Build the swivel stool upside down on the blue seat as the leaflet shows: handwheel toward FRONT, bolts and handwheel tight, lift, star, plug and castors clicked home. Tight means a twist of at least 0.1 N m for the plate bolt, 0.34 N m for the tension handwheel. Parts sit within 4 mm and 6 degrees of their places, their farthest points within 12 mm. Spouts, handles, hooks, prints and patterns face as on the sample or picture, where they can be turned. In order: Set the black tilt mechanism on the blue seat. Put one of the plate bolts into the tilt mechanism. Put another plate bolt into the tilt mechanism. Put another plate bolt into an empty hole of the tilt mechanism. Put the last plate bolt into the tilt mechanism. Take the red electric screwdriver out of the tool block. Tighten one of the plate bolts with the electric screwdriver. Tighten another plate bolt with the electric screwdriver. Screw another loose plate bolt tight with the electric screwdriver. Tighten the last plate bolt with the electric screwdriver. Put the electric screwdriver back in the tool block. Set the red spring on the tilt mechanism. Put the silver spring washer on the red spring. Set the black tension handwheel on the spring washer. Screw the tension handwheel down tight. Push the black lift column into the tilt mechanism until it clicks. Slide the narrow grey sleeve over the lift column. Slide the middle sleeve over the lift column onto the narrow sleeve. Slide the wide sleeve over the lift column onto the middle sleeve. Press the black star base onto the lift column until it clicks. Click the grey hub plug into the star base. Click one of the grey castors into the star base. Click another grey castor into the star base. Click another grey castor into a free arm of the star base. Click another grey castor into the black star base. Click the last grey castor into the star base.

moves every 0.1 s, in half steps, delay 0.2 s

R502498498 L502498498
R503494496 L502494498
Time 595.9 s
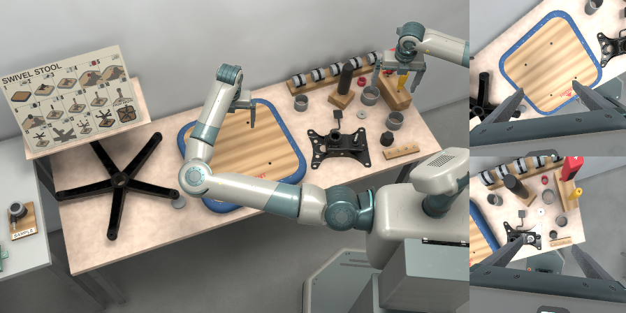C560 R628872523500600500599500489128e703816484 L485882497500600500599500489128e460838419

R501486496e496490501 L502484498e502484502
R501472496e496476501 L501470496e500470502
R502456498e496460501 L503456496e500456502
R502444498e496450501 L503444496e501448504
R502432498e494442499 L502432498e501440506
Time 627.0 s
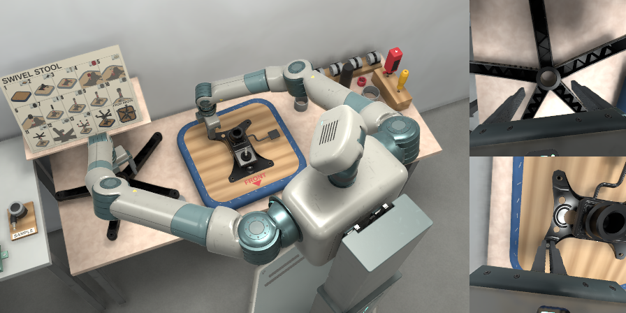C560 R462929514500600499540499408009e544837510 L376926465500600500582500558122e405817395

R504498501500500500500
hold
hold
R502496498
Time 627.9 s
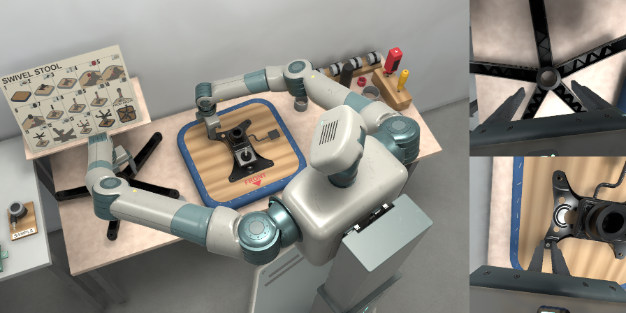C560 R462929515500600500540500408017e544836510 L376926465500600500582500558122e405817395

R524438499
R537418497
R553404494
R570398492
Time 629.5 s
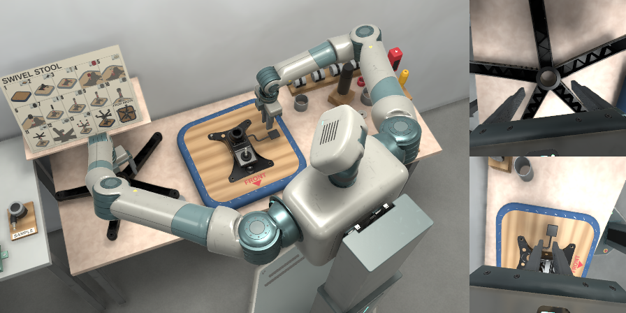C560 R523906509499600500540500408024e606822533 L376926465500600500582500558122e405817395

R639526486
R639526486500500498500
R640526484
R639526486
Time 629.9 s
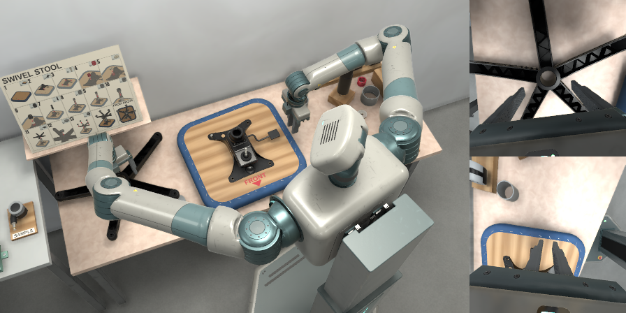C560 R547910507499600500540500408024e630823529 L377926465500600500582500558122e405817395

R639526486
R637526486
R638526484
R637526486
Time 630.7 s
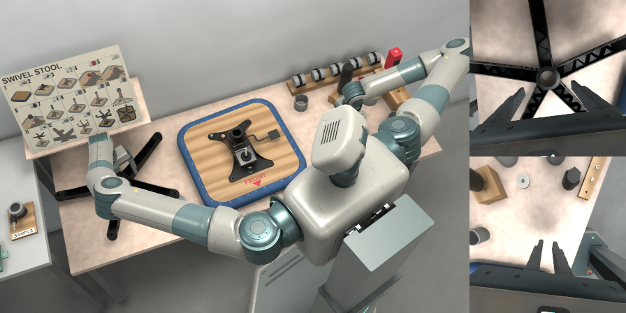C560 R595920503500600500540500408024e675816506 L377926465500600500582500558122e405817395

R638524484
R637526486
R636528485e558452421
R629532486e549462430
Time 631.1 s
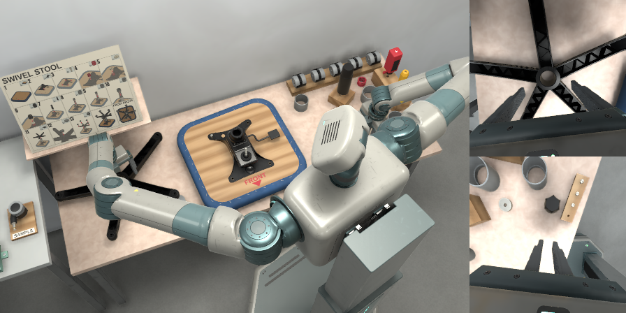C560 R619925500500600500540500408024e690807490 L377926465500600500582500558122e405817396

R611534490
R586534492
R555530494
R529524494
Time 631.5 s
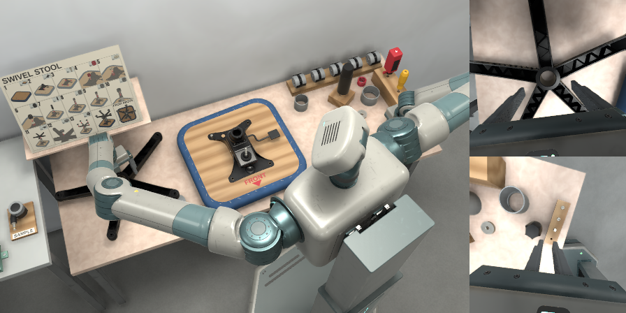C560 R640931499499600500540500408024e696801480 L377926465500600500582500558122e405818395

R513514496
hold
hold
hold
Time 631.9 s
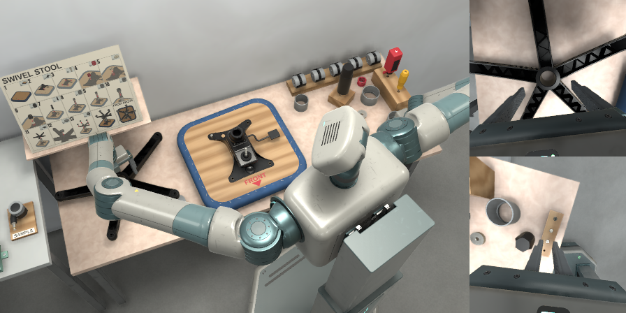C560 R646935498500600500540500408024e696801480 L377926465500600500582500558122e405818396

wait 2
R496500499
hold
R496500497 L500498498
R498498498
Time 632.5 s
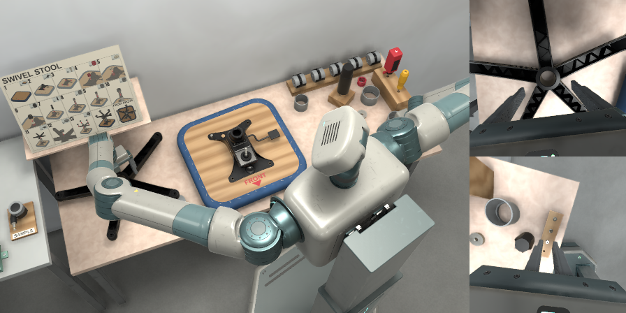C560 R645935498500600500540500408024e696802480 L377926465500600500582500558122e405818395

hold
hold
R500504498
R500510498
R500522498
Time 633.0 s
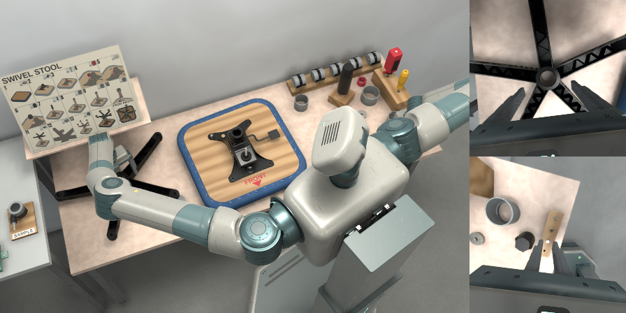C560 R645935498500600500540500408024e696802481 L377926465500600500582500558122e405818396

R500530498
R503530496
R500522498
R500510498
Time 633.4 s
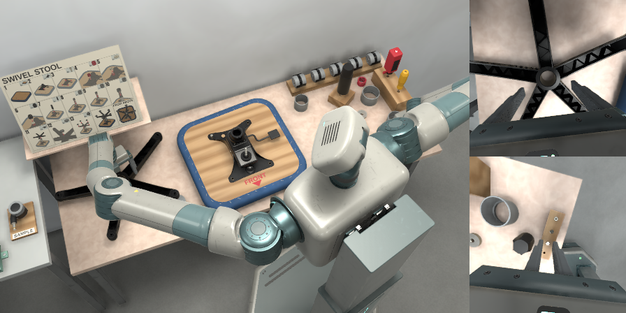C560 R645940498500600500540500408024e694804484 L377926465500600500582500558122e405818396

hold
hold
hold
R500498498500500500476
hold
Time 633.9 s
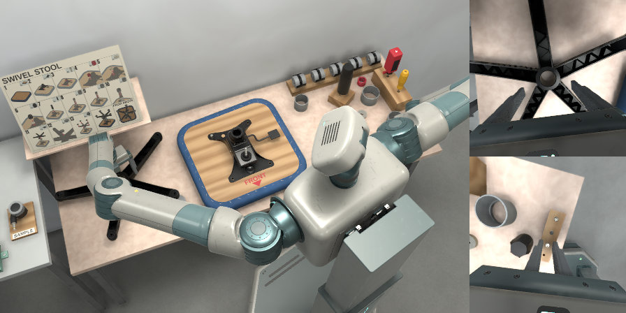C560 R645941498500600500540500408024e694805485 L377926465500600500582500558122e405818395

hold
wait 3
R500494498
R500490498
R500482498
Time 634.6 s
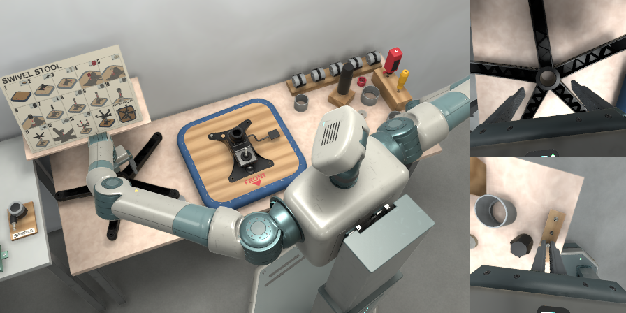C560 R645941498500600500540500408009e694805484 L377926465500600500582500558122e405818395

R498474498
R498466498
R498462498
R486460498
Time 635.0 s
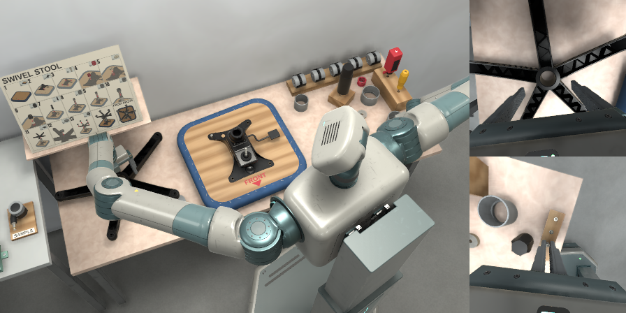C560 R645938498500600500540500408009e695803482 L377926465500600500582500558122e405818395

R470460498
R440462495
R414466496
R388470494
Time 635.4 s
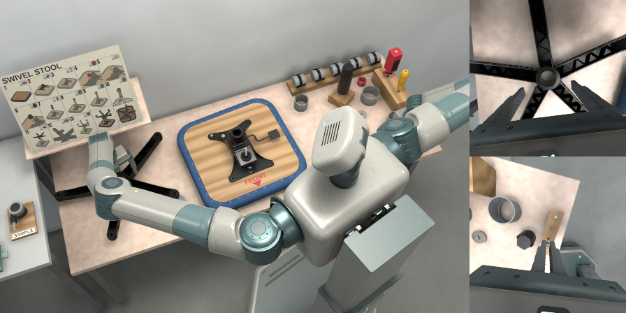C560 R642932498500600500540500408009e696801480 L377926465500600500582500558122e405818396

R372474493
R364476490e430558593
R362478490
R362478492
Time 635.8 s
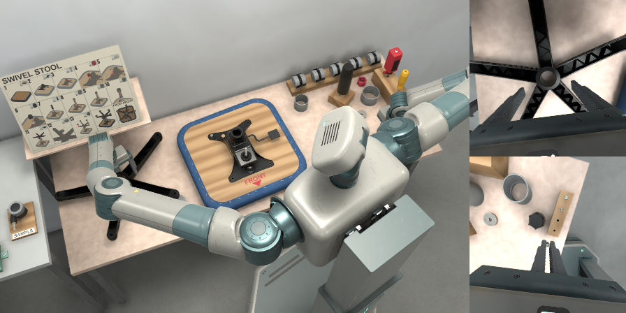C560 R623927497500600500540500408009e688809492 L377926465500600500582500558122e405818396

R362480490
R360478488
R361478486
R361478480e362546585
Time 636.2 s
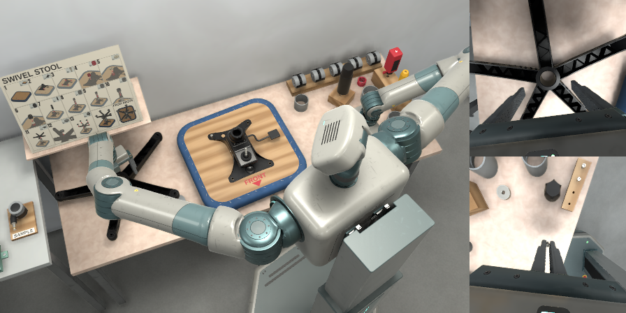C560 R599923496500600500540500408009e671819509 L377926465500600500582500558122e405817396

R364480474e353540578
R365480466
R366480464
R366480460
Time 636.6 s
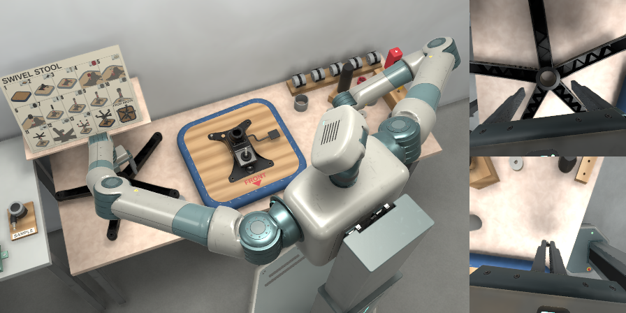C560 R574920493500600500540500408009e646826522 L377926465500600500582500558122e405817395

R366478460
R366478460e339522525
R366480460e340514517
R366480462
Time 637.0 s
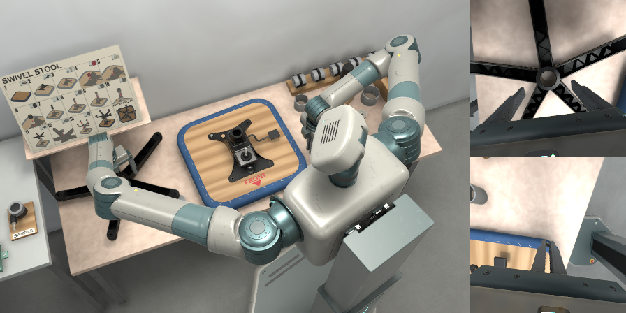C560 R551917486500600500540500408009e619833529 L376926465500600500582500558122e405817395

R368480463
R368478463
R368478461
R368482461
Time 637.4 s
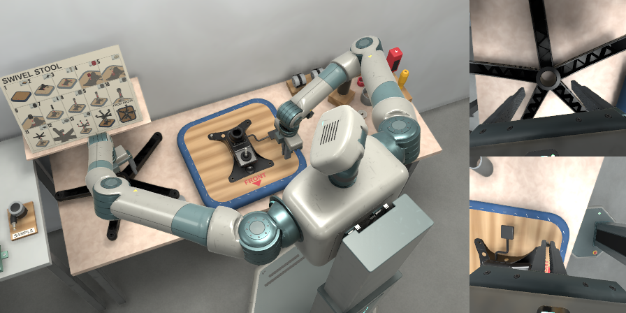C560 R527914480501600500540500408009e592834529 L376926465500600500582500558122e405817395

R368486461e364498464
R370500463
R376514466
R391538470
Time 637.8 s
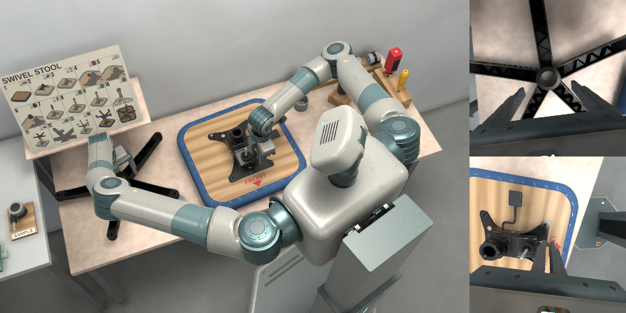C560 R504911473501600500540499408009e568835523 L376926465500600500582500558122e405817395

R413554475
R442564483
R467560489
R488544496
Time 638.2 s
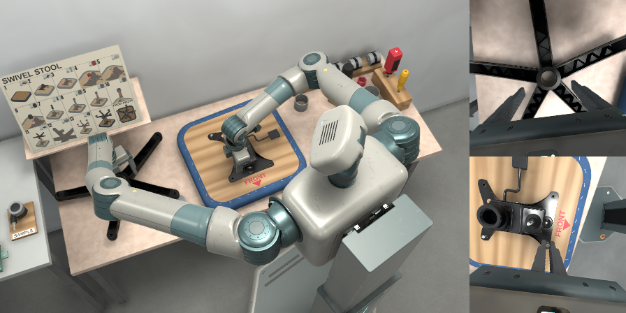C560 R485918468501600500540499408009e553840515 L376926465500600500582500558122e405817395

R498528498
hold
hold
hold
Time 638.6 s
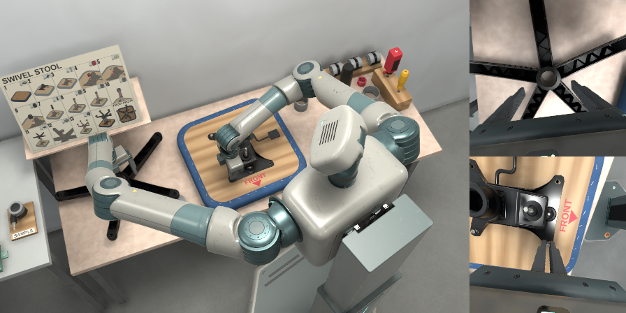C560 R482925467500600500540500408009e552843513 L376926465500600500582500558122e405817395

hold
hold
hold
R506498501
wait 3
